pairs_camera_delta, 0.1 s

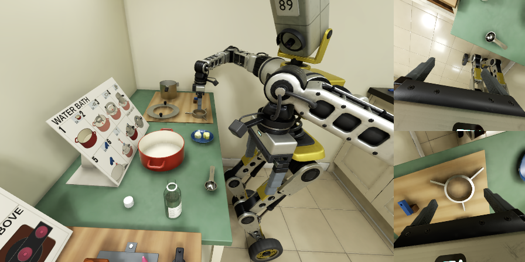R 17 -164 1059, -3 84 55, -5 55 -84, 110. L 150 92 433, -3 84 55, -13 -55 83, 110. Base. Camera 530, 3 -84 -55

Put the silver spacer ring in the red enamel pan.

R: position x=-2 y=+29 z=+19 rotation rx=+0.0 ry=+0.0 rz=+0.1 | base forward=+0 left=+0 turn_left=+0.0
